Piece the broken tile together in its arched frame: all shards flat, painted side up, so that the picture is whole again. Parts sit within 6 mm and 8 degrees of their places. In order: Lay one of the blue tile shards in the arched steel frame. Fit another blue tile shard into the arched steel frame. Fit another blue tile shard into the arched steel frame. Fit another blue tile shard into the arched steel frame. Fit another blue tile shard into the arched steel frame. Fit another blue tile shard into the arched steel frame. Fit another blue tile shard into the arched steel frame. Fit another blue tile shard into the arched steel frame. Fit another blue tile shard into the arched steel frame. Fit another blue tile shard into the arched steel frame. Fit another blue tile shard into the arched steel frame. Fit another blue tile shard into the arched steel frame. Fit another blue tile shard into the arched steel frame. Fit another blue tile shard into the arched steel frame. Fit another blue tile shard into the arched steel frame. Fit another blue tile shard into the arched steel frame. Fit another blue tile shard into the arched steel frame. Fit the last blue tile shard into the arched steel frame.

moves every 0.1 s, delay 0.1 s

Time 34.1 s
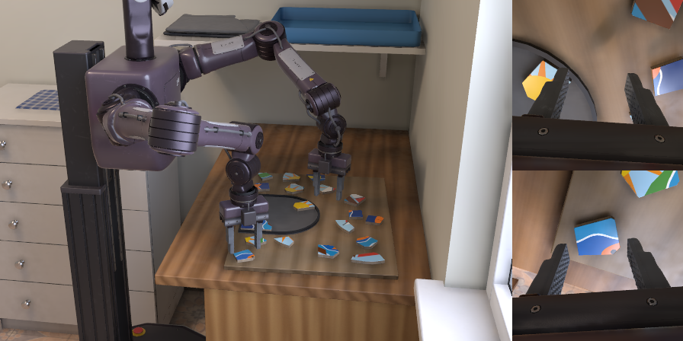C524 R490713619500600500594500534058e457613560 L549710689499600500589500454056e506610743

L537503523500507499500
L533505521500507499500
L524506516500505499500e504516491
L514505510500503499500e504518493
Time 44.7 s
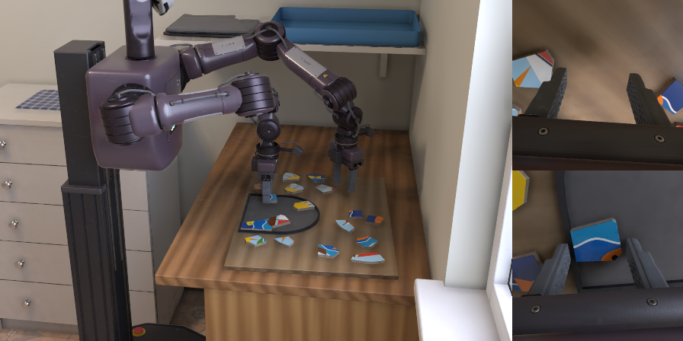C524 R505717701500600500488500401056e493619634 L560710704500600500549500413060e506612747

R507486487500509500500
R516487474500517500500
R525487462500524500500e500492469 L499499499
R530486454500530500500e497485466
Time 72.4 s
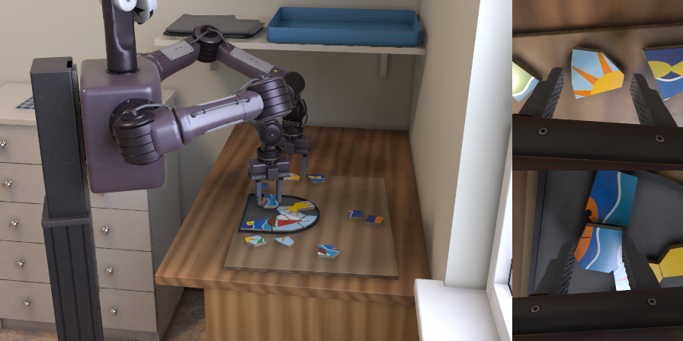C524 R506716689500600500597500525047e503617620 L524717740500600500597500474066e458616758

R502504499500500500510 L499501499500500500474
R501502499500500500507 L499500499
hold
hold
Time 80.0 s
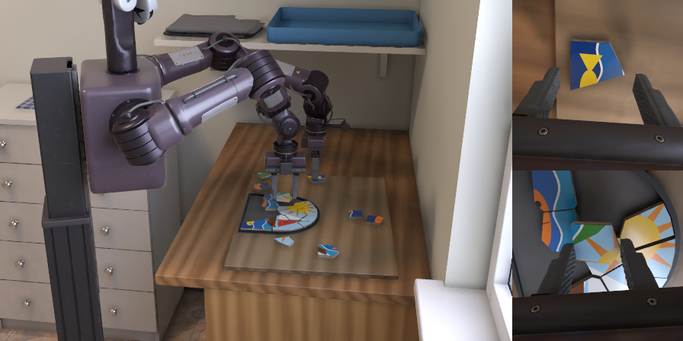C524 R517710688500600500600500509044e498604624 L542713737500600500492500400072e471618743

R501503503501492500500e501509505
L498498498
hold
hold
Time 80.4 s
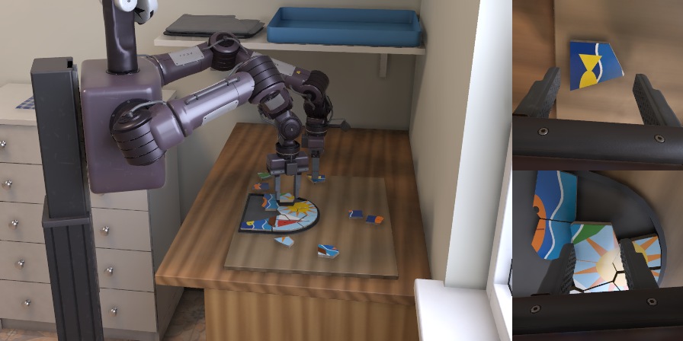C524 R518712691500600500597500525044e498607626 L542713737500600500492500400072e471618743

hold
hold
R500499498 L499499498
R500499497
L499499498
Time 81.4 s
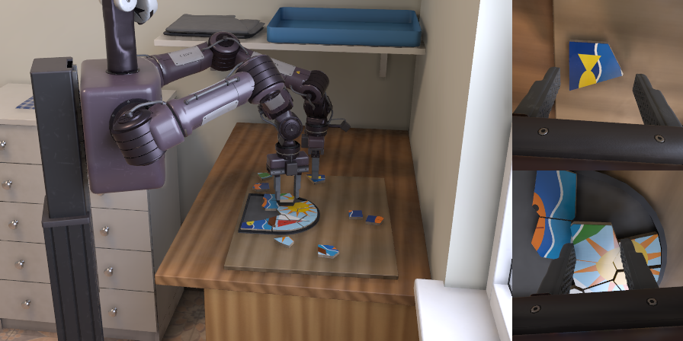C524 R519712691500600500597500525044e498607626 L542713737500600500492500400072e471619743

R500507499e503513503 L499510500
R499506499500500500500e502510502 L499507499
R498504498e502508501 L498504499500500500500
R498502497500500500510 L498501499500500500475
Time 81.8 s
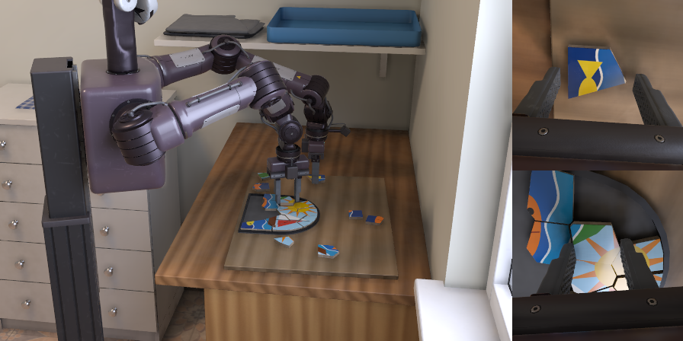C524 R519715691500600500597500525044e499610626 L542717737500600500492500400072e472620742

R499500498500500500507
hold
hold
hold
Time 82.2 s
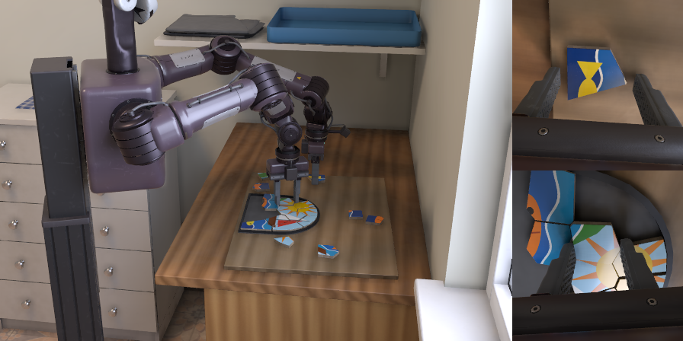C524 R518716691500600500597500525048e499611626 L542718737500600500492500400072e472621742

hold
hold
hold
R499498498 L498498499
R499494498 L498491499
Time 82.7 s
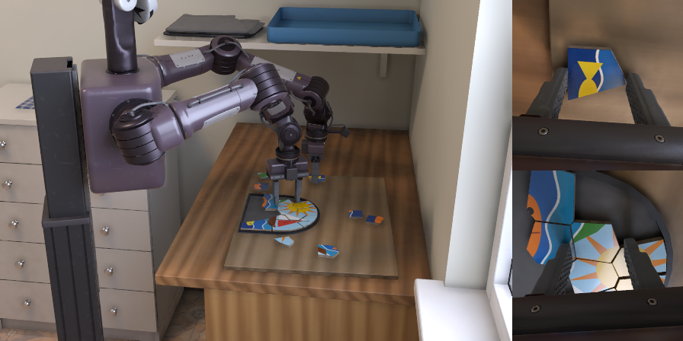C524 R518716691500600500597500525051e499611626 L542718737500600500492500400058e472621742

R500489497500502500511 L499483499
R503488486500512500500 L499486498
R508491472500524500500 L497494496500498500500
R514493459500535500500 L491496486500492500500
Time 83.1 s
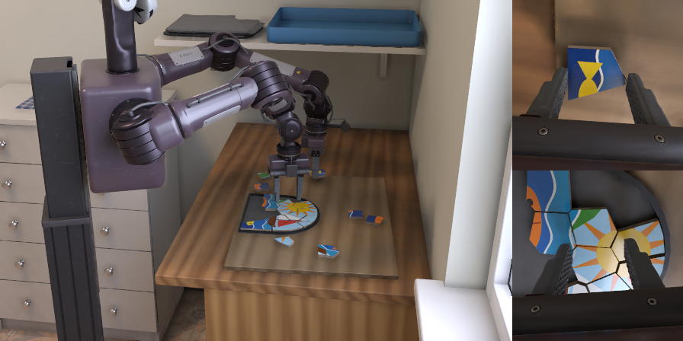C524 R520711685500600500600500506061e502609619 L542713737500600500493500400058e471618743

R517494451500543500500 L484493475500485500500
R517496448500547500500 L475490465500478500500
R517498448500547500500 L470490457500473500500
R517499449500547500500 L468493454500471500500e496497504
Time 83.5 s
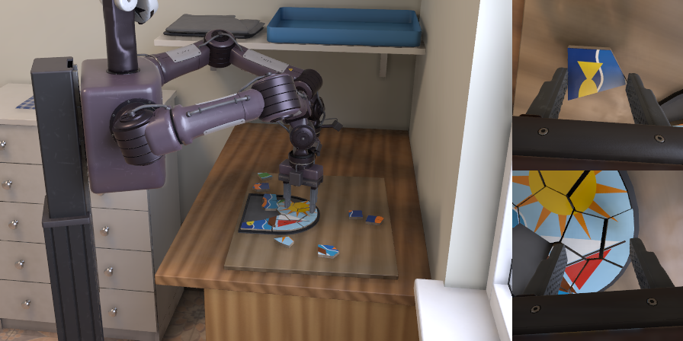C524 R528710666500600500586500448062e506610603 L534710725500600500519500402058e467617747

R518500449500547500500 L468496453500470501500e500494498
R518500449500547500500 L469498453499470501500e503493494
R518500449499546500500 L470499453499470500500e505495492
R517502452499544500500 L468499454500470500500e507496489
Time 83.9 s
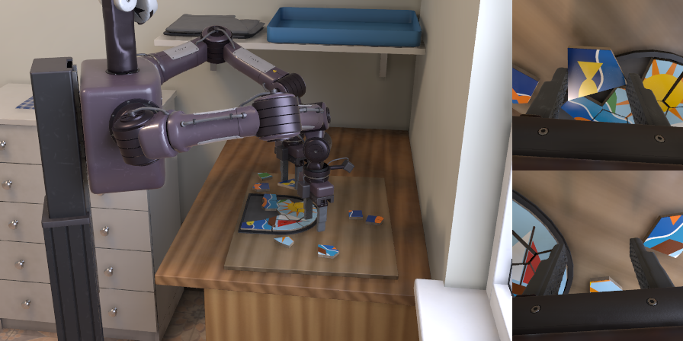C524 R536710643500600501530501405062e507614582 L521709704500600500560500420058e466614748

R514504458500539500500 L468499455500470500500e509496486
R510506469500528500500 L469499454500470500500e512501483
R506506481500517500500 L469500454500470500500e513497479
R502503492499508500500 L471503458499472501500e513499478
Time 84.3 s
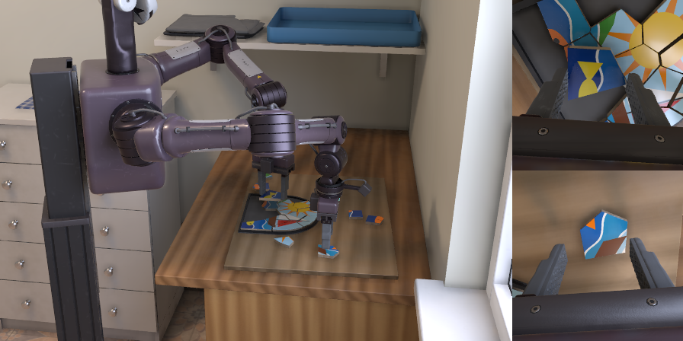C524 R542712627500600501479501402062e504618568 L507709683501600500589500454058e469613743

R500500499 L474505463499475501500
L480506473500481500500
L487506484500488500500
L494503493
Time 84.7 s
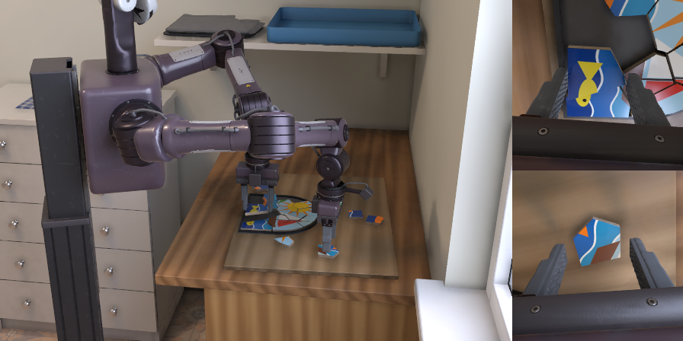C524 R543713626500600500475500403062e504618568 L497712668500600500599500487058e475615733

L498500498
hold
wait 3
R498499502 L499500502
L499500502500499500500
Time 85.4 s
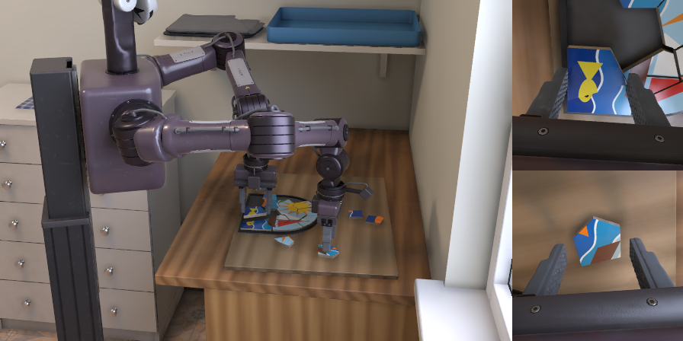C524 R542713626500600500475500403062e504618568 L497712668500600500599500488058e476616733

hold
L499499501
hold
R499500500
R499505500 L498503501
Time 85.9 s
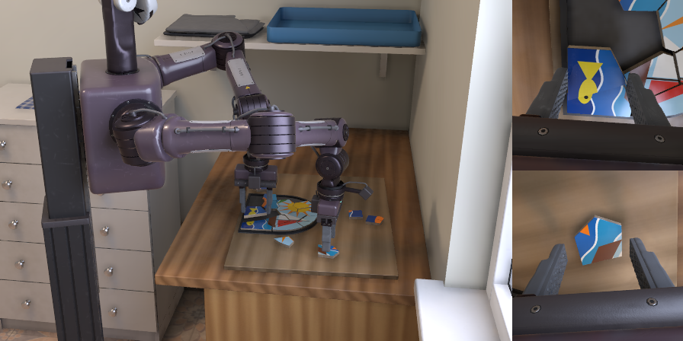C524 R542713626500600500475500403062e504618568 L497712668500600500599500489058e475616733

R499509499 L497507501500501499500
R499509499 L498508501
R499507500 L498506500
R498505500 L498504499
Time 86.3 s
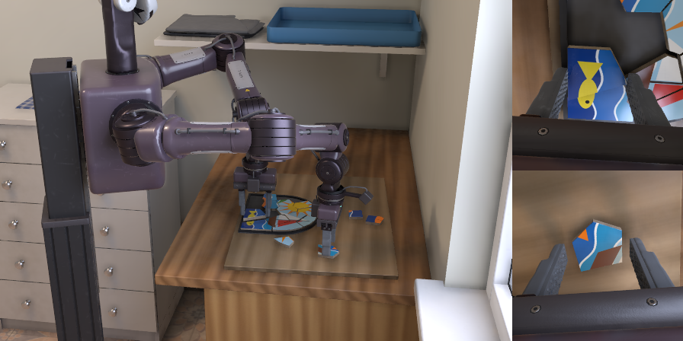C524 R542716626500600500475500403062e504620568 L496714669500600500599500488058e476617733

R498502500500500499475 L497502499500500500510
L498500500500500500507
R499499501 L498499500
hold
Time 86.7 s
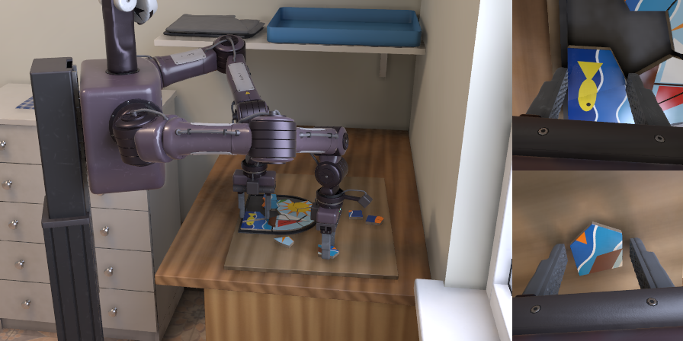C524 R542718626500600500475500403057e504621568 L496716668500600500599500488058e476618733

hold
hold
R499498500
R499490500 L499494501
R498483502500498500500 L501488503
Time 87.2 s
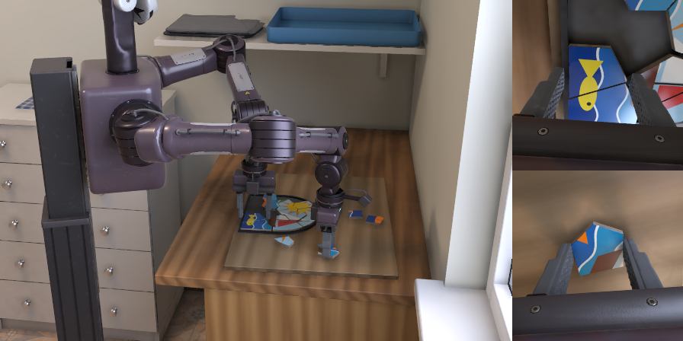C524 R542716626500600500475500403050e504620568 L496715668500600500599500488065e476617733

R492484509500490500500e500489505 L508486512
R486489518500479500500e502489511 L518487524
R480491527500468500500e504490518 L528487536
R477491533500461500500 L535488543
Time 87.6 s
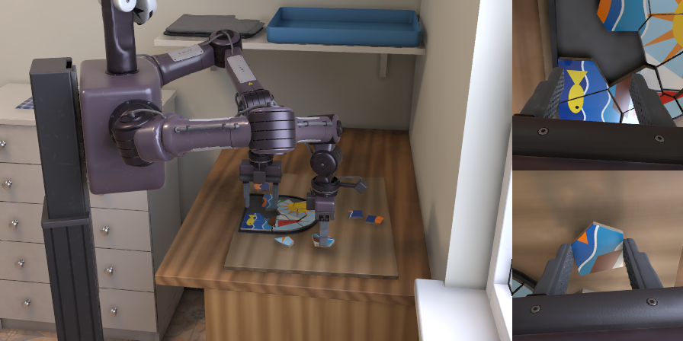C524 R537711633500600500505500400050e505615571 L504709678500600500599500488065e472614739

R475493534500459500500 L537492546e490494514
R474495534500459500500 L536496546e493496509
R474498534500459500500 L537497545e496498505
R475499533500458500500 L536499544e500500500
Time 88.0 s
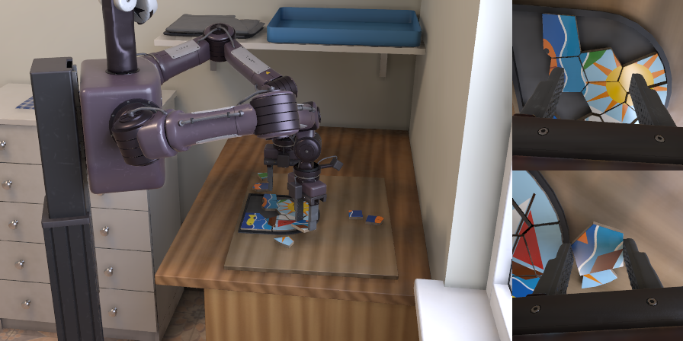C524 R526709648500600500564500423050e506611582 L521707698500600500599500488065e468612744

R475499533500458501500 L534502543
R475499533500459501500 L531503538
R475499533501459500500 L522505527
R475499533501459500500 L513507515
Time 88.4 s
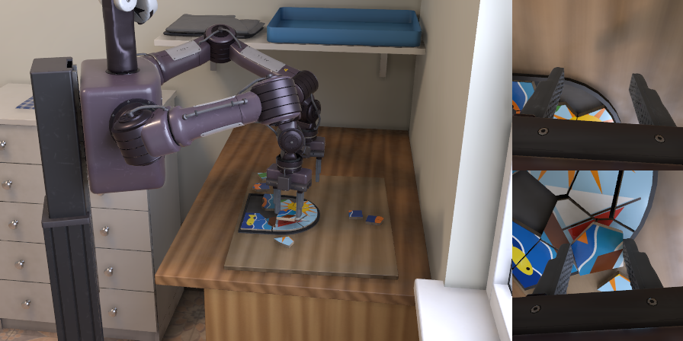C524 R517709661500600500595500469050e506609593 L533708713500600499599500488065e469613744

R476502531500461500500 L505504506
R479504528501465500500
R485506519501474500500
R491506511500484500500 L499499499
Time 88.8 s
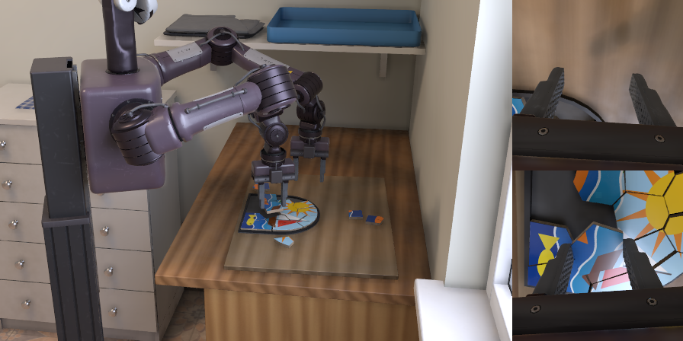C524 R507710675500600500597500525050e504607607 L536710716500600500599500488065e470614743

R495503504500493500500
R498500500e499499503
Re499498501
hold
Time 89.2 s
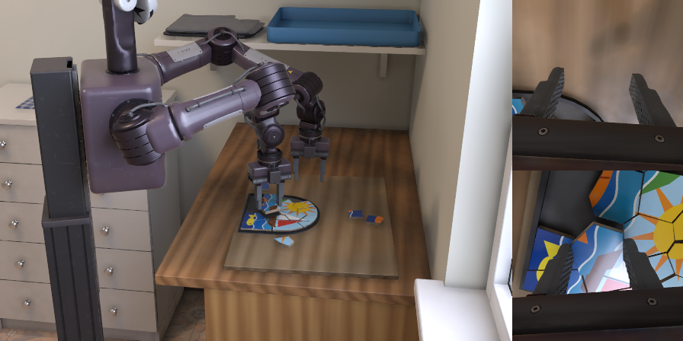C524 R506712677500600500594500535050e503607611 L536710716500600500599500488065e470614743

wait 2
R500500498 L499499498
hold
R500499498
hold
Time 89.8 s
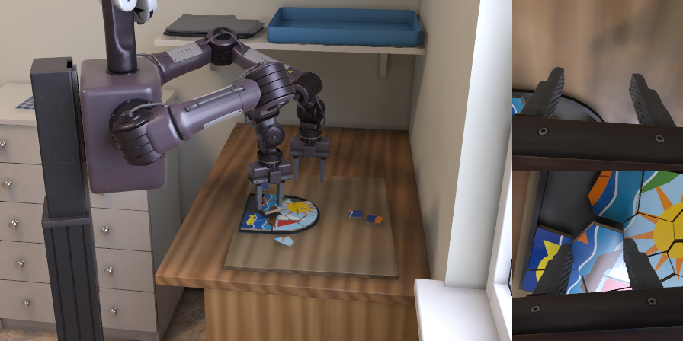C524 R506712676500600500594500534050e503606611 L536710716500600500599500488065e470614742

hold
hold
R499504500500499500500
R499508500500498500500
R499508499500498500500
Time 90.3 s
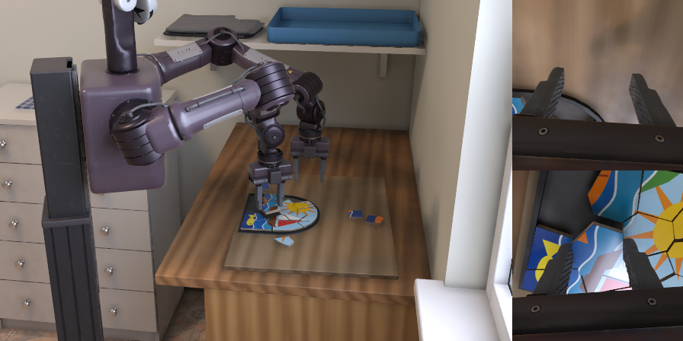C524 R506713676500600500594500535050e503607611 L536710716500600500599500488065e470614742

R500505499
R500503499 L499499498
R500502499500500500510
R499501499500500500507
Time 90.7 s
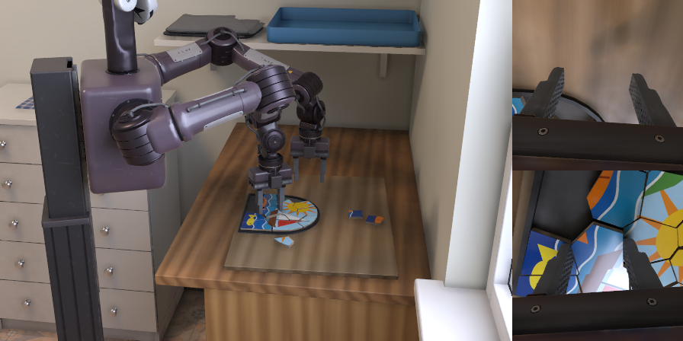C524 R506716676500600500593501537050e504608612 L536710716500600500599500488065e470614742

hold
hold
hold
hold
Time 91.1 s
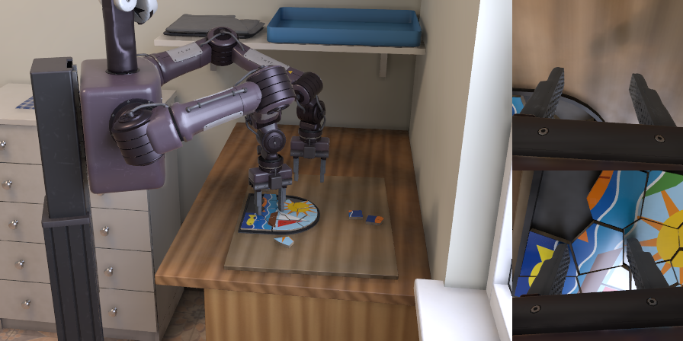C524 R506716676500600500593501537057e504609612 L536710716500600500599500488065e470614742

R499498499 L499499499500498500503
R499493499 L502499500500489500500
R499488498500500499504 L505498500500480500500
R500486498 L508498500500473500500
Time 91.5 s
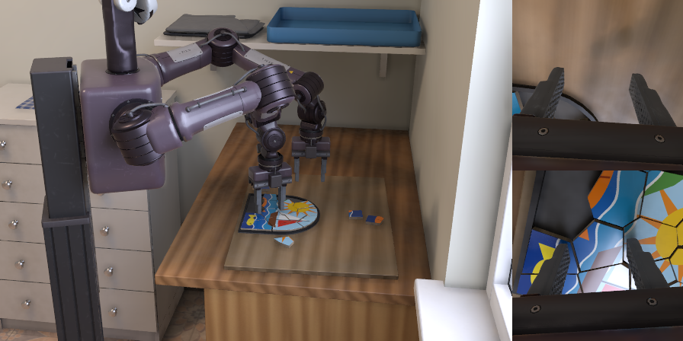C524 R506714676500600500593500537057e504608612 L537710716500600500600500500065e471615742

R500487499 L509499500500470500500
R499492499 L507501500500476500500
L504501499500485500500
L501500499500493500500
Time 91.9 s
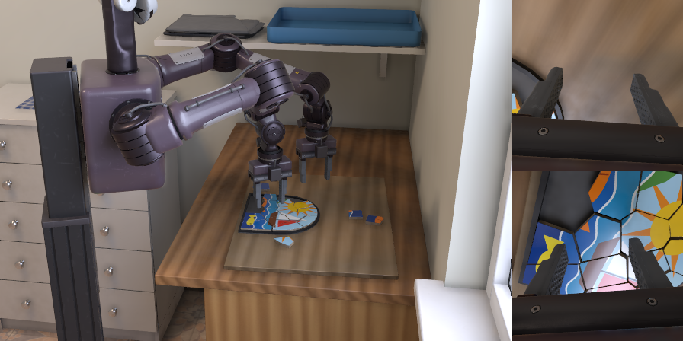C524 R506710676500600500593500537061e503605610 L540710716500600500593500537068e473618740

L499499499
hold
hold
B500500501
B500500509
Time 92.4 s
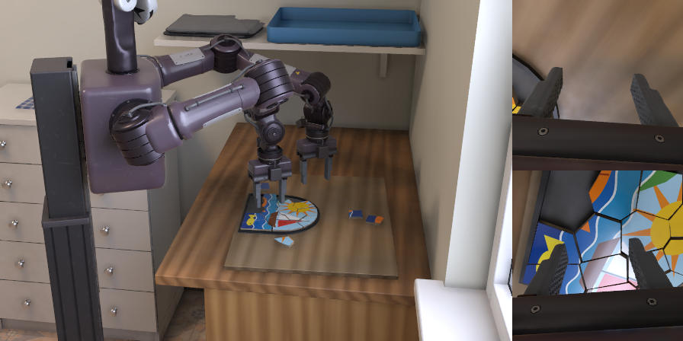C524 R506710676500600499593500537061e503605610 L541710716500600500591500541068e473619740

B500500525
R499499500 B500500542
B500500555
R499499501500500500500 B500500562
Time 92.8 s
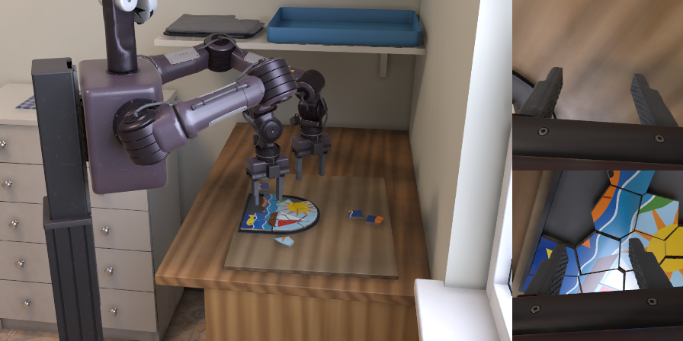C524 R503710685500600500589500545061e506605622 L534710728500600500587500549068e461619747

B500500564
B500500561
B500500554
B500500541
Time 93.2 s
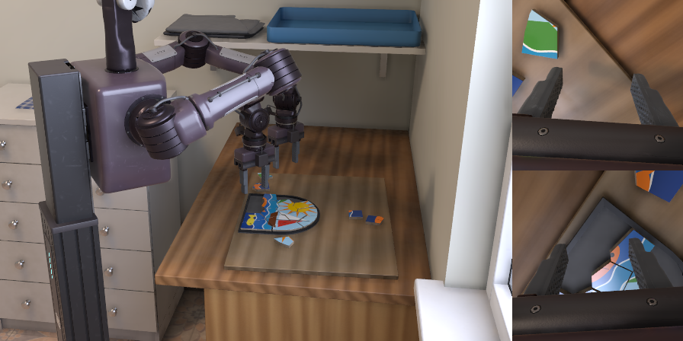C524 R493710704500600500579500561061e508605642 L515710752500600500576500565068e441619756

B500500525
L500499498
hold
hold
